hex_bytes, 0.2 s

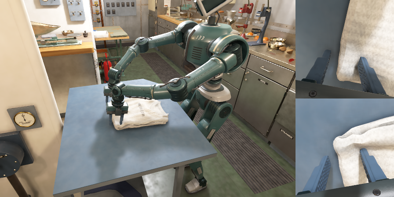R -234 645 983, -16 99 -5, 95 17 28, 52. L -181 644 795, -17 98 -5, 94 17 29, 48. Base. Camera 1490, 0 52 85, 100 0 0

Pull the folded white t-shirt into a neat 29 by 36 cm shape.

7FB81F7F980180B7E69A280881C7EF8098027FC996800800800
